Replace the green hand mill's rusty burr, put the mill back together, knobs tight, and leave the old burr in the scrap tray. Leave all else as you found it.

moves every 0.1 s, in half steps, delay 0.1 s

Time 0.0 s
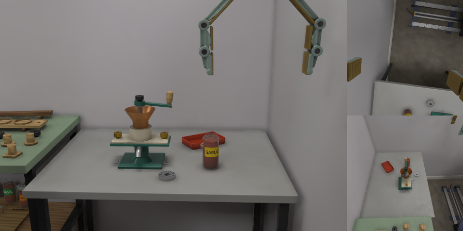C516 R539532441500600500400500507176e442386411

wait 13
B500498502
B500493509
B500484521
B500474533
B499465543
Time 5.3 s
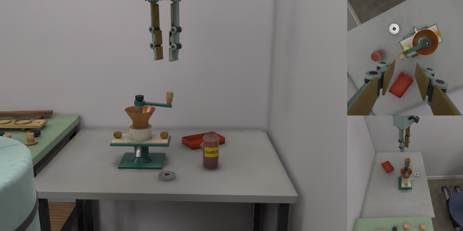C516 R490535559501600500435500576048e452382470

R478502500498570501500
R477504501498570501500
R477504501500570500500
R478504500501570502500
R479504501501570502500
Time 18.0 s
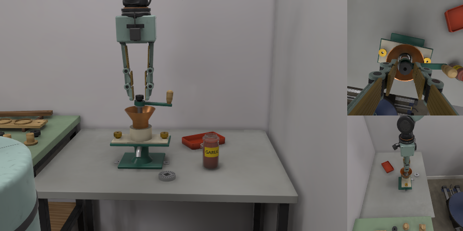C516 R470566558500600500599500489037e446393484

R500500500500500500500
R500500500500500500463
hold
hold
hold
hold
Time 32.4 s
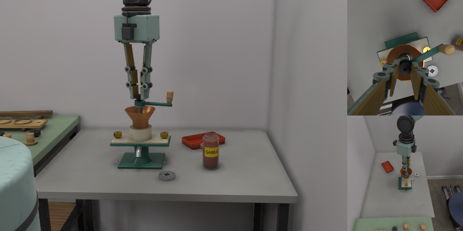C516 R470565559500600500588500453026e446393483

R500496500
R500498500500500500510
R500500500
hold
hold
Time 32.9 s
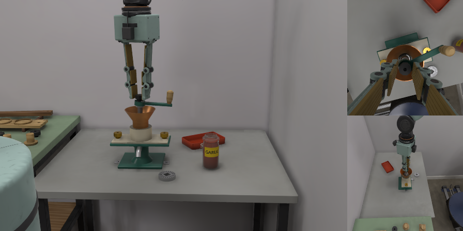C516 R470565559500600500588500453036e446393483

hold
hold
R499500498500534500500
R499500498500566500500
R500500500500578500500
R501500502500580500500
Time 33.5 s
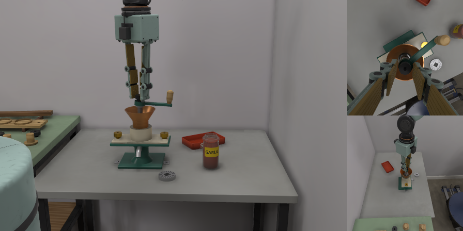C516 R470565559500600500564500423036e446393483

R500500500500578500500
R500500500500578500500
R500500500500578500500
R500500500500578500500
R500500500500578500500
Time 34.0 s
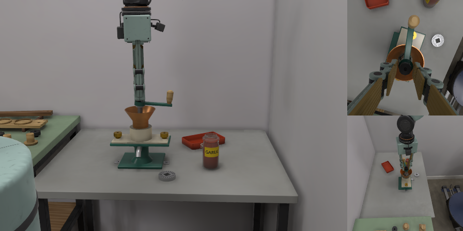C516 R470565559500600500495500400036e446393483

R500500500500578500500
R500500500500578500500
R500500500500578500500
R500500500500578500500
R500500500500574500500
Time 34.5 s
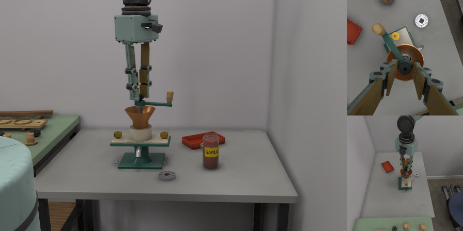C516 R470565559500600500429500429036e446393483

R500500500500546500500
hold
hold
R500500500500498500464
hold
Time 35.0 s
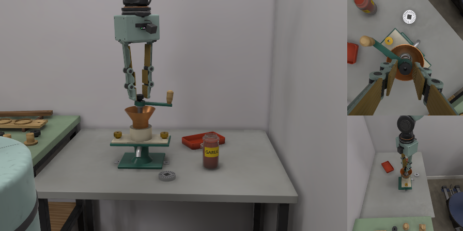C516 R470565559500600500416500445036e446393483

hold
hold
hold
hold
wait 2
R500500500500468500500
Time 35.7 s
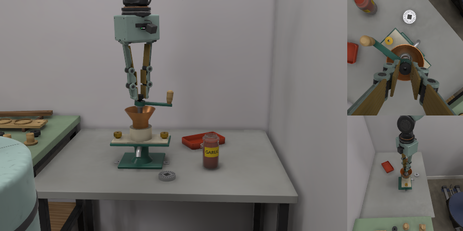C516 R470565559500600500417500445025e446393483

R500500500500436500500
R500500500500422500500
R500500500500422500500
R500500500500422500500
R500500500500422500500
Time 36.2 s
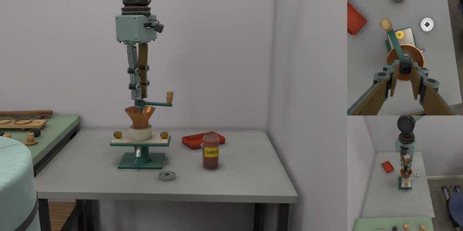C516 R470565559500600500470500405025e446393483

R500498500500422500500
R500498500499422498500
R500498500499422498500
R500496500500422500500
R500496500500420500500
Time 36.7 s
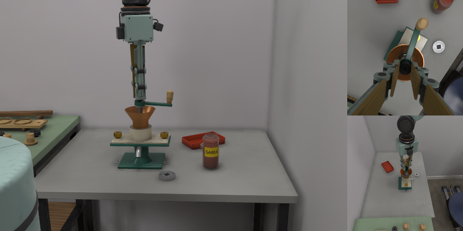C516 R470565559500600500542500409025e446393483

R500494500500422500500
R500492500500422500500
R500492500500428500500
R500492500500454500500
R500492500500484500500
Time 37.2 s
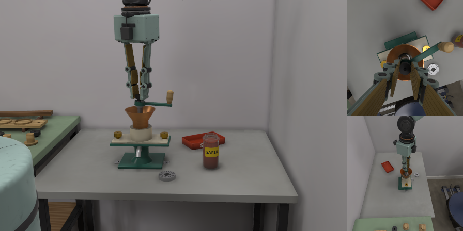C516 R470565558500600500588500452024e446393483

hold
hold
R500496500
R500498500500500500512
R500500500
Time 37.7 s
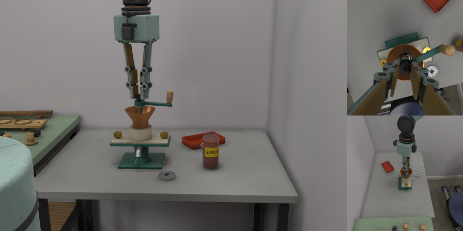C516 R470565559500600500588500453027e446393483

R500500500
hold
hold
hold
R500502500500534500500
R500500500500568500500
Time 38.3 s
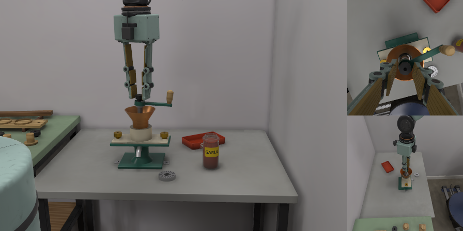C516 R470565559500600500583500445037e446393483

R500500500500580500500
R500500500500580500500
R500500500500580500500
R500500500500580500500
R500500500500580500500
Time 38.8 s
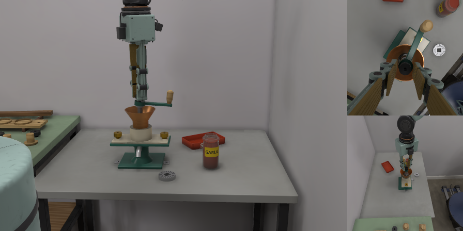C516 R470565559500600500515500401037e446393483

R500500500500582500500
R500500500500580500500
R500500500500580500500
R500500500500580500500
R500500500500580500500
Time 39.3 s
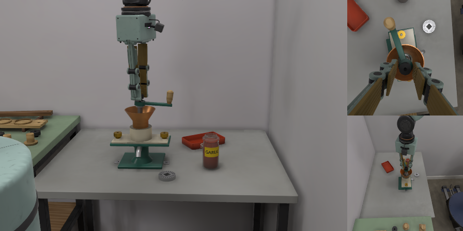C516 R470565559500600500443500418037e446393483

R500500500500580500500
R500500500500580500500
R500500500500580500500
R500500500500580500500
R500500500500580500500
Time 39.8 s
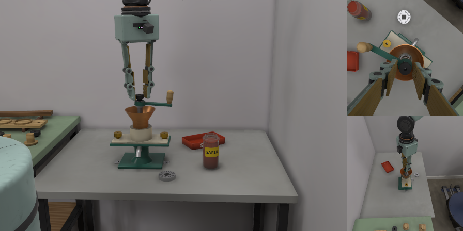C516 R470565559500600500404500472037e446393483

R500500500500580500500
R500500500500580500500
R500500500500580500500
R500500500500580500500
R500500500500580500500
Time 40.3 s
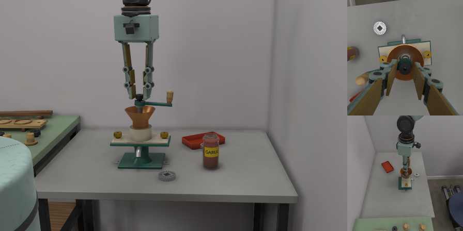C516 R470565559500600500415500552037e446393483

R500500500500576500500
R500500500500550500500
hold
R500500500500502500500
R499500498500500500463
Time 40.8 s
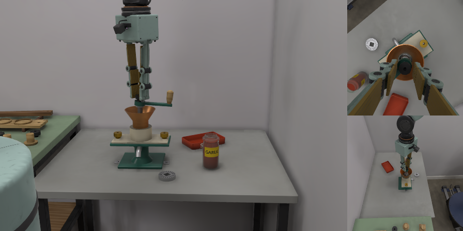C516 R470565559500600500434500575037e446393483

hold
hold
hold
hold
hold
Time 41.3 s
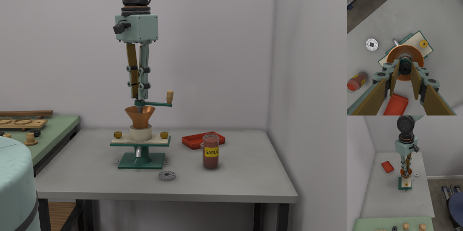C516 R470565558500600499434501575026e446393483

hold
hold
R501500502500466500500
R501500502500432500500
R500500500500420500500
R500500500500420500500
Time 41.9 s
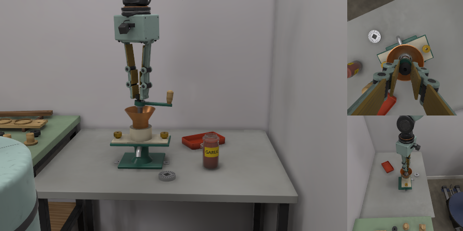C516 R470565559500600499410500544026e446393483

R500500500500420500500
R500500500500420500500
R500500500500420500500
R500500500500420500500
R500500500500420500500
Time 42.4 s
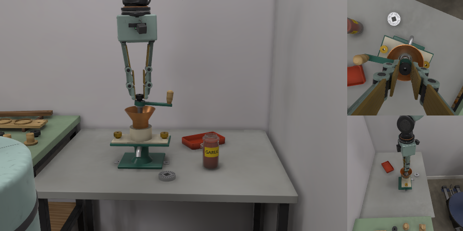C516 R470565558500600500404500471026e446393483

R500500500500418500500
R500500500500420500500
R500500500500420500500
R500500500500420500500
R500500500500420500500
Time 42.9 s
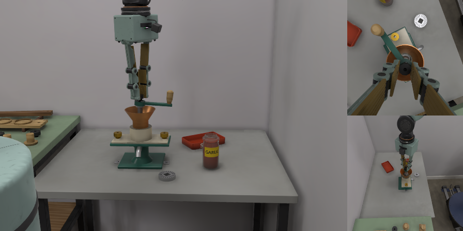C516 R470565558501600500458500409026e446393483

R500500500500420500500
R500500500500420500500
R500498500500420500500
R500498500500420500500
R500496500500420500500
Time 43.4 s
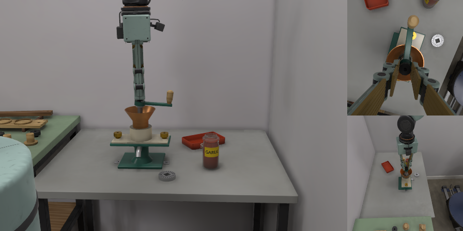C516 R470565559500600500524500403026e446393483

R500496500498420501500
R500496500498420501500
R500498500500420500500
R499498498502422499500
R500498500500450500500
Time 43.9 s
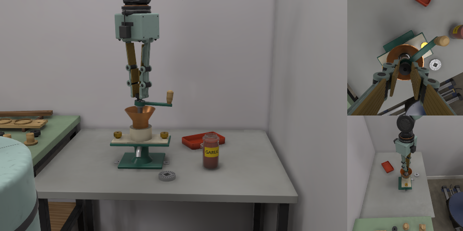C516 R470564559500600500584500446026e446392483

R500500500500482500500
hold
hold
R500486500500500500500
R497474499
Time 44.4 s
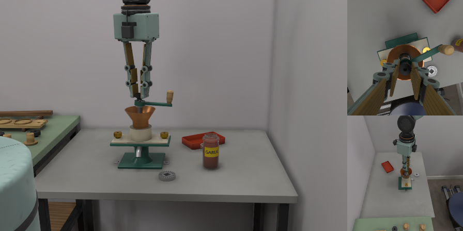C516 R470563559500600500588500453026e445392482

R486476493
R469492482500502500500
R447518470500508500500
R430536462498514501500
R423552457498518501500
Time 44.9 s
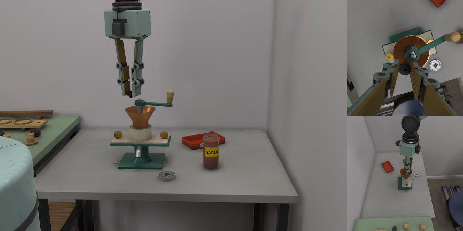C516 R460564553500600501585500448026e440388480

R420558454498520501500
R421560455498520501500
R421560455499522503500
R421560455499522503500
R421562455499522503500
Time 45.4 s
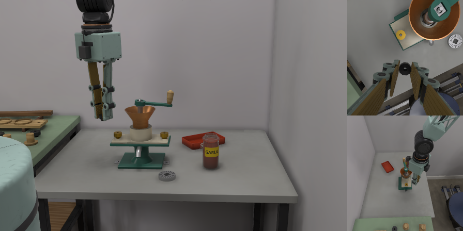C516 R439580540501600500573500432026e429391486

R424564459499522503500
R426566459499522503500
R431572459499520503500
R436578463498520501500
R446588468499520503500
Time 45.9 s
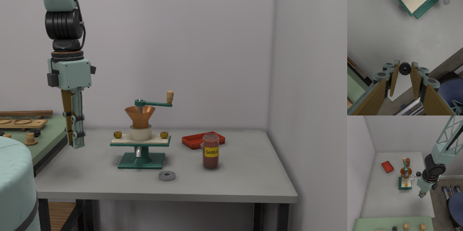C516 R420599529501600500558499418026e417402496

R456590476499518503500
R473582484501512502500
R486566493
R496544498501502502500
R499526498
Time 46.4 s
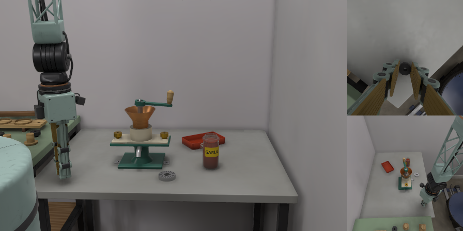C516 R413620525500600500550500413026e412418507

hold
R500504500
hold
hold
R500504500502500499516
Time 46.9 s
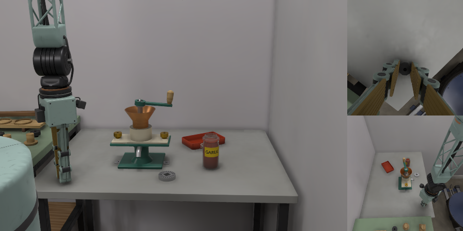C516 R413620525500600500550500413026e413419508

hold
hold
hold
hold
hold
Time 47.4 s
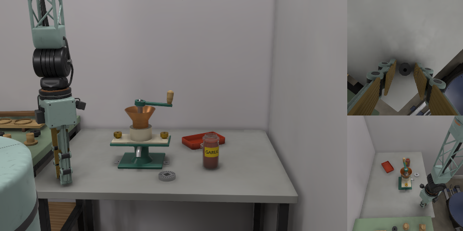C516 R413621525500600500550500413042e412419508

R500498500
R500488500
R501472502500500500512
R507448503
R514430507500502500500
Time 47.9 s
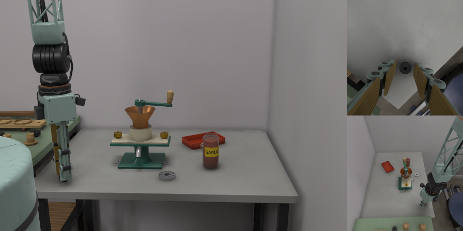C516 R413615525500600501549500413051e413414505

R532420517498506501500
R549420528497512499500
R560424535497514499500
R565428539500516500500
R571434540500516500500
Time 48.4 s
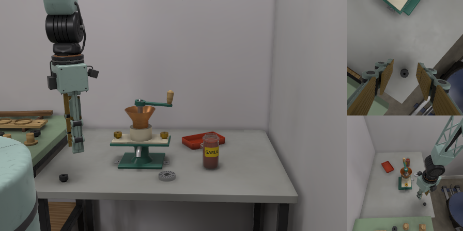C516 R426594533500600500540500408054e422398493

R574436541499516498500
R571438540499516498500
R571436540499516498500
R573436539501516497500
R572438542501516497500
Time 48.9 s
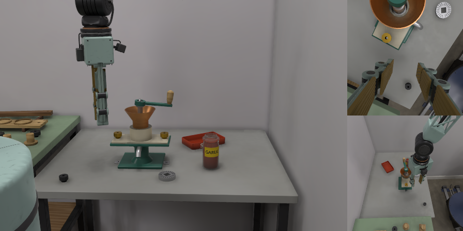C516 R445576544499600500526500403054e433390484

R572438542501516497500
R575442542501514497500
R575448542502514499500
R572458542502512499500
R558482534499508498500
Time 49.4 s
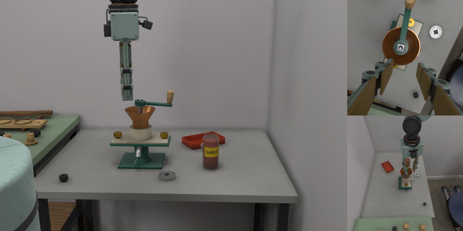C516 R465561555499600500513500401054e443388480

R541508524501504497500
R522534512
R507546503
R498542501
R500528500
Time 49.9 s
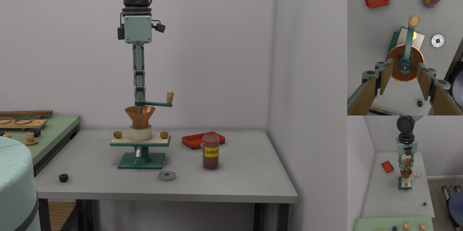C516 R470568559500600500511500401054e446395485

R500512500
hold
R500500500500500500500
R500500500
R500500500500500500460
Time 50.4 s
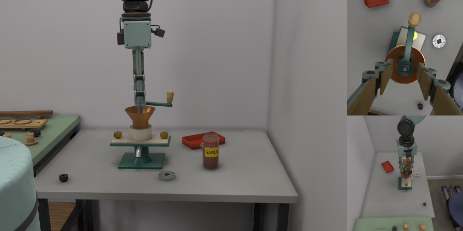C516 R470570559500600500511500401054e447396485

R500500500500500500460
R500500500500500500460
R500500500500500500460
R500500500500500500460
hold
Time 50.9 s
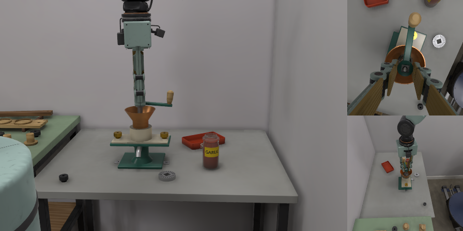C516 R470570558500600500511500401033e447396485

hold
R499500498500500493500
R497498499501500487500
R498486501
R500472500
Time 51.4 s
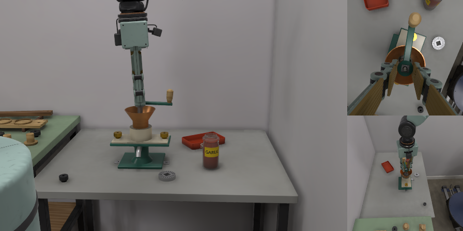C516 R470569559506600501511500401033e443394485

R503456501499500506500
R508452502498500511500
R530468507498502511500
R555496512499506506500
R580524518501516502500
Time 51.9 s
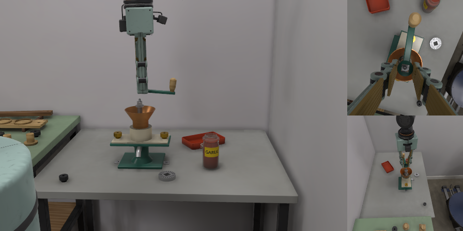C516 R476561560500600499509499400033e449392482

R593534519502524499500
R598542520502526499500
R598548520501528497500
R596556520502528496500
R587562518504528495500
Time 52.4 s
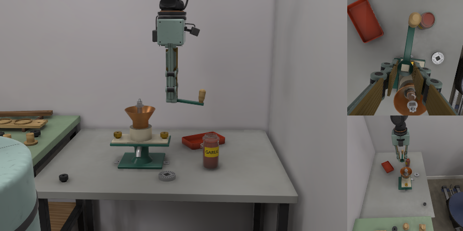C516 R501572566498600498485498401033e466408488

R579572516504528495500
R569582515502528496500
R558594513502528496500
R546600509502528496500
R531604504504528495500
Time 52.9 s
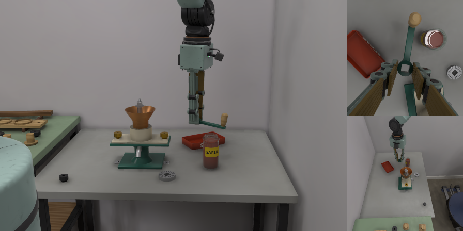C516 R519595569498600498460498408033e479429496

R519604504504524495500
R508594502502516496500
R503580501502510496500
R500556500
R498536501
